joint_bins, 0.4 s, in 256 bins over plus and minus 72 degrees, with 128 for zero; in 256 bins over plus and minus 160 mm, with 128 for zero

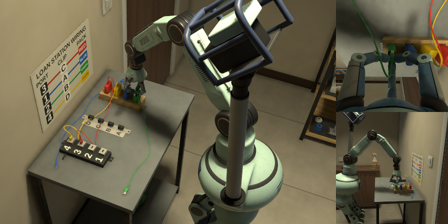R joints 23 34 98 4 43 4, 468 -204 95, 0 1 -100, 86 -51 -1, 10, tips 0 -14 133, 11 8 133, -10 6 131. Torso joints 290. Base. Camera -129 1140 1435, 22 -67 -70, -93 -36 5

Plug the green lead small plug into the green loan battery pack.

126 124 134 118 116 77 11 128 128 128 128 128 128 128 128 128 128 128 128 128
